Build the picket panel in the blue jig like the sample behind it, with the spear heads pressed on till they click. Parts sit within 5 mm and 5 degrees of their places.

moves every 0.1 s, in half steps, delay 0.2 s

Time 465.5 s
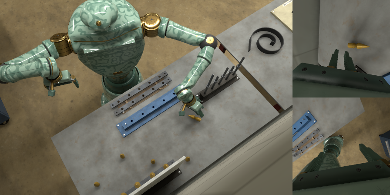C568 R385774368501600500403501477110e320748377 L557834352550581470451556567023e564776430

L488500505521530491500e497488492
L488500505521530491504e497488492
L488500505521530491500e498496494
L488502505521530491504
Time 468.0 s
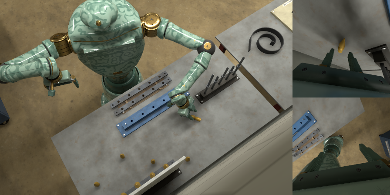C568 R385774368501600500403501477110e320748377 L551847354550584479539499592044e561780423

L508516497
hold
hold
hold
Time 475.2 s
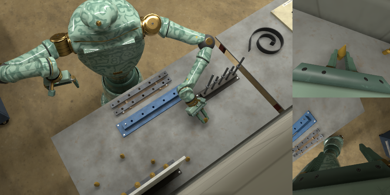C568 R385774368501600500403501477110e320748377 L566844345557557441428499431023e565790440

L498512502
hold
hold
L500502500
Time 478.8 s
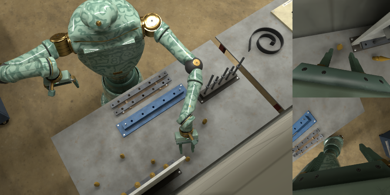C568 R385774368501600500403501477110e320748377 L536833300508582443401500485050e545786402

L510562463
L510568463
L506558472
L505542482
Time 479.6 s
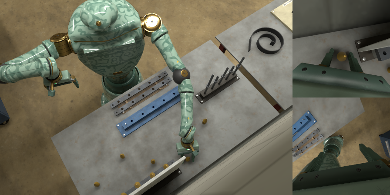C568 R385774368501600500403501477110e320748377 L539851290508582443401500485046e529793392

L500498500500500498460
L498498500500500500472
hold
L500498502
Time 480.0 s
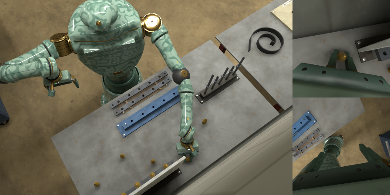C568 R385774368501600500403501477110e320748377 L539851290509582443401500485023e529793392

hold
hold
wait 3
L498476504
L499456508e531478512
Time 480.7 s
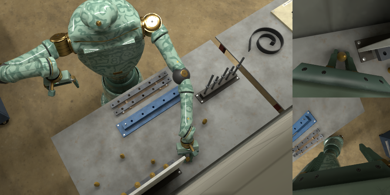C568 R385774368501600500403501477110e320748377 L539851290508582443401500485023e529793392

L500454526e552476527
L499468548500504500500
L499482574500506500500
L498496592500508502500
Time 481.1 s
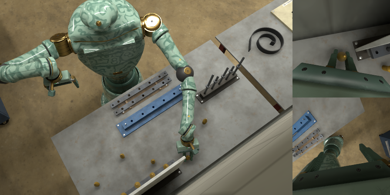C568 R385774368501600500403501477110e320748377 L538843294509582443401501486023e539789398

L497504602500510502500
L497506604500510502500
L497506604502510500500
L497504602502510500500
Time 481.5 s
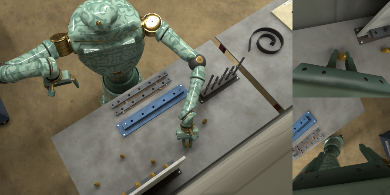C568 R385774368501600500403501477110e320749377 L538843314505582442400500492023e555789417

L496504600500510502500
L498504594500510502500
L497504574500508500500
L497502548
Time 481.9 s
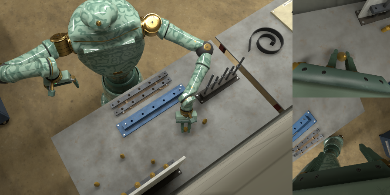C568 R385774368501600500403501477110e320749377 L536844338500582442400500500023e564787435

L500502526502502500500
hold
hold
hold
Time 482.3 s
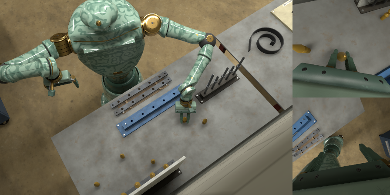C568 R385774368501600500403501477110e320748377 L536845345499582443400500502023e566786441

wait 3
L498506500
L498516500e500500496
L500522502
L500520502
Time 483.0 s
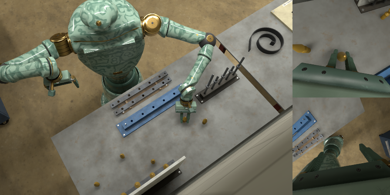C568 R385774368501600500403501477110e320749377 L536846344499582443400500502023e566786440

L500520502502500500500
L500516500
hold
hold
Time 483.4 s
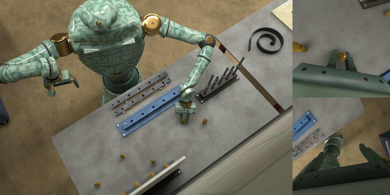C568 R385774368501600500403501477110e320749377 L536851344499582443400500502023e565788439

hold
L500500502500500500525
L498494502500500500524
L499474510
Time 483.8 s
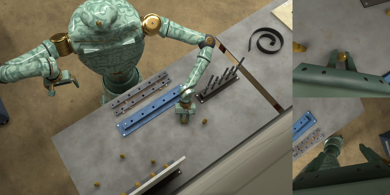C568 R385774368501600500403501477110e320749377 L536851344499582443400500502032e565788439

L501450520
L502430530
L498420536500502500500
L490430535502508498500
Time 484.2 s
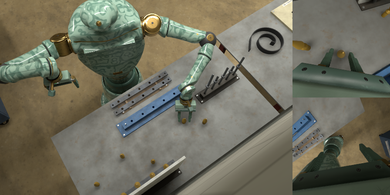C568 R385774368501600500403501477110e320749377 L536842348499582443400500502047e567784444

L482454531506516498500
L472478530508524495500
L464490528508530494500
L460498529510534493500
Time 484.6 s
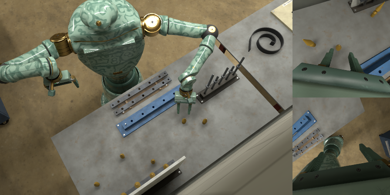C568 R385774368501600500403501477110e320749377 L532831355495584446401502513047e568779449

L460500529510536493500
L460500529509536491500
L460498529509534491500
L460500529512534493500
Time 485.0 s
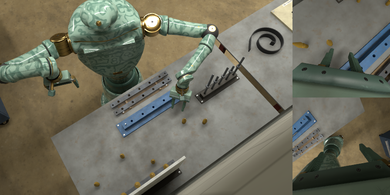C568 R385774368501600500403501477110e320749377 L523831361487588454408506538047e568778448

L460500529512534493500
L462500531510534493500
L464498530510534493500
L464498530509536491500
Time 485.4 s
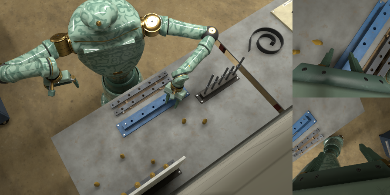C568 R385774368501600500403501477110e320749377 L515831368482592465421507561047e568779445

L464500528509534491500e494492472
L462500529510534493500e494494472
L462498529510534493500
L464500530510534493500
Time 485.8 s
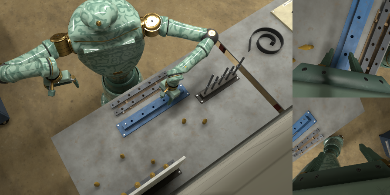C568 R385774368501600500403501477110e320748377 L507831374480595477440506580047e567778439

L464500530509534491500
L464498530509534491500
L466498528510532493500
L471498524508524495500
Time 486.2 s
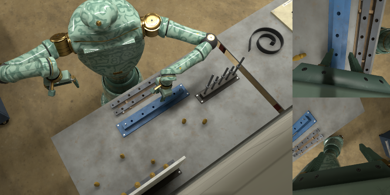C568 R385774368501600500403501477110e320748377 L499831380481598489463503593047e565778432

L481498515506516496500
L491500509502508498500
L496500504500504500500
hold
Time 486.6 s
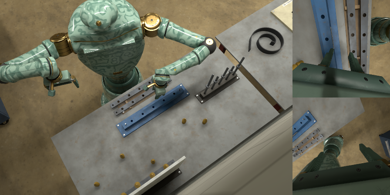C568 R385774368501600500403501477110e320748377 L494831384483598496476500597047e563778427

hold
L500498500
R500490502e498486506 L500490500e498490500
R498472504e497468512 L500474500e496476504
R498456504498500500500e497452514 L498458502e494462506
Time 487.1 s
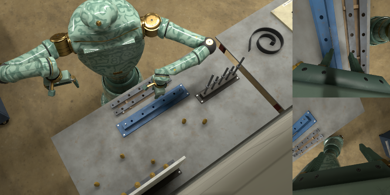C568 R385774368501600500403501477110e320747377 L494831384483598496476500597047e563777427

R500448504e499444516 L498448504e495454508
R500446502e501442516 L500444502e495452508
R500454500e501448512 L500452500e494456506
R500454498e501450512 L500454498e494456506
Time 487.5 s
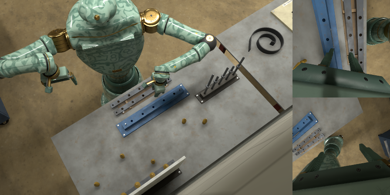C568 R384764369501600499403501477110e320736381 L494821384483598495476500597047e562768429

R500458498e501452510 L500458500e494458506
R500462500e501454510 L500462502e494460506
R500474500e499462508 L500474500e496468506
R500488498e498478506 L500488500
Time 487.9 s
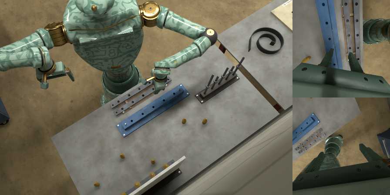C568 R385754369501600500403501477110e320725383 L494811384483598496476500597047e561758430

Re500494502
L500500500
R500496500500500500500
R500496502
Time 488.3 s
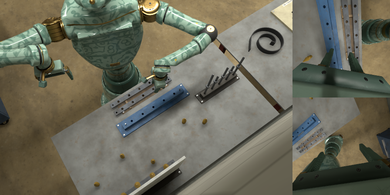C568 R385752368501600500403501477110e319723384 L494809384483598496476500597047e560757431

hold
B500500508
B500500523
B500500540
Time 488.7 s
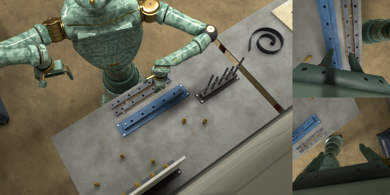C568 R385752368501600500403501477110e320722383 L494809384483598496476500597047e561756432

B500500553
B500500562
B500500566
B500501566
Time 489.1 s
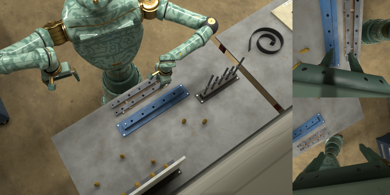C568 R397752363501600500407501464110e333722368 L504809393484598493463500593047e564756452

B501501559
B501500545
B500500531
B500500514
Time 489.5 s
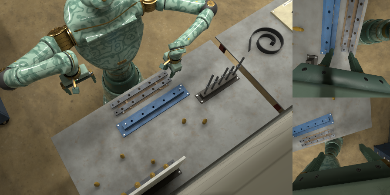C568 R417752360501600500415501448110e351722352 L516809408485598490447500585047e563756476

hold
hold
hold
hold
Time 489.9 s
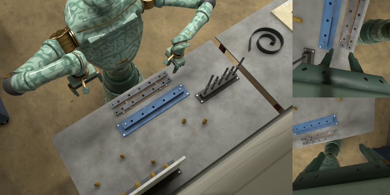C568 R420752359501600500417501444110e354722350 L518809412485598490443500583047e563756479

hold
hold
R502502502502500500500
R506504506504500498500
R510508507508502495500
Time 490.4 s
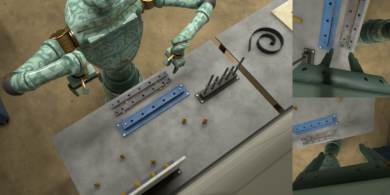C568 R420752359501600501417501444110e354722350 L518809412485598490444500583047e563756479

R515514511512502495500e502508496
R519516517514502493500e502508496
R525518522517504491500e502514494
R530522528523508488500e503522492
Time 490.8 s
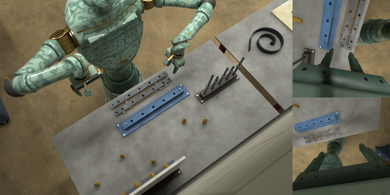C568 R424754361505600508416509446110e355724349 L518809412485598490444500583047e563756479

R534522534529510488500e503522492
R539518540535514486500e501526492
R545514545541518485500e503526492
R551508551547522485500e503534490
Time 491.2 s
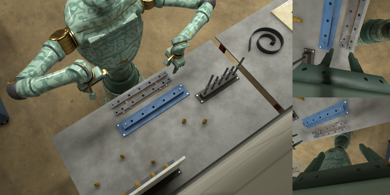C568 R431759369514595529414526456110e356729347 L518809412485598490444500583047e563757479

R556502557553528487500e501538490
R558492554561534488500e503540492
R563480552570540492500e500538494
R569468542578546495500
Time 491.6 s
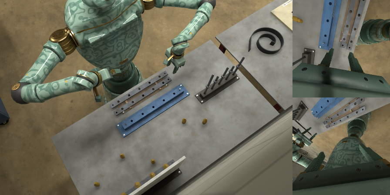C568 R443759380531576558412545488110e357736345 L518809412485598490444500583047e563756479

R570460528584550503500
R573456507591554508500
R577454483597558514500
R577462455606562521500e494546502
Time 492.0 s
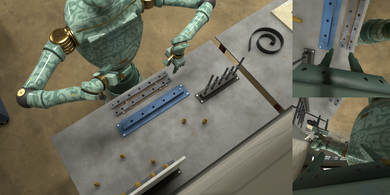C568 R460750385559528576419526553110e358746344 L518809412485598490444500583047e563756479

R574480429612562529500
R566504404616562535500
R557536386619564538500
R544572379619564542500
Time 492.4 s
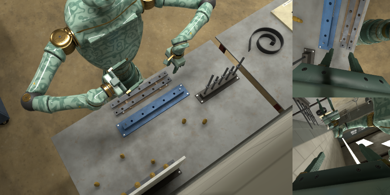C568 R474747371584494554448462576110e357756345 L518809412485598490444500583047e563756479

R528604378619562546500
R511624391611560545500
R496632412599558546500
R482632437587554545500e497534510
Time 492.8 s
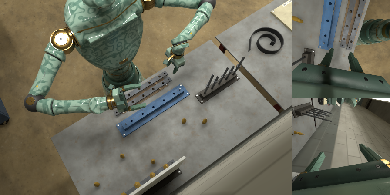C568 R481768346600500505498403526110e355766347 L518809412485598490444500583047e563756479

R471626460575550543500e499532510
R465616482565542544500e503528508
R460604501557536544500e506522506
R453596515549530545500e506520506
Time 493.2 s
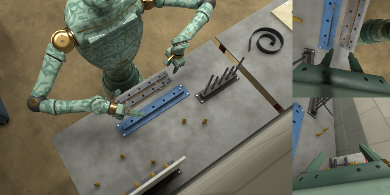C568 R476795336591537480528412463110e354772349 L518809412485598490444500583047e563756479

R448586527543526545500e506520506
R444574538539520546500e508518503
R441566546535516544500e508518503
R441556548531512542500e506516504
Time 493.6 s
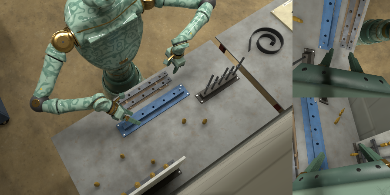C568 R463816343565574484544446428110e356777351 L518809412485598490444500583047e563756479

R443544548527508538500e508514503
R443534546522504537500e506514504
R445526542518502535500e506514504
R450520537516500531500e506512504
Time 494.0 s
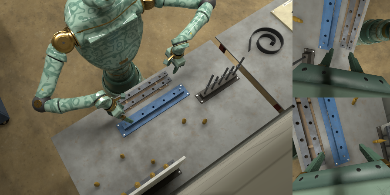C568 R452825352544590495550471418110e356780352 L518809412485598490444500583047e563757479

R456516535514498527500e506510504
R462510531512498523500e504510504
R467506524507498520500e504508502
R471504520507496516500e502506502
